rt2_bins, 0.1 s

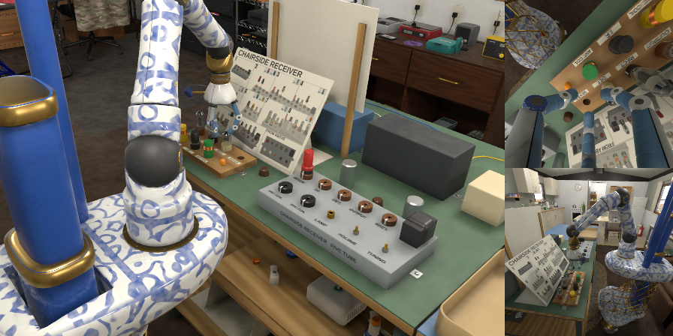R 437 289 912, -1 -2 -100, 94 34 -1, 39, tips 0 -27 146, 24 14 146, -23 13 146. Base. Camera -355 -711 1528, 59 63 -51, 74 -67 3

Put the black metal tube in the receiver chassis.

0 123 146 126 128 127 117 185 128 128 128 128 128 128 128 128 128 128 128 128
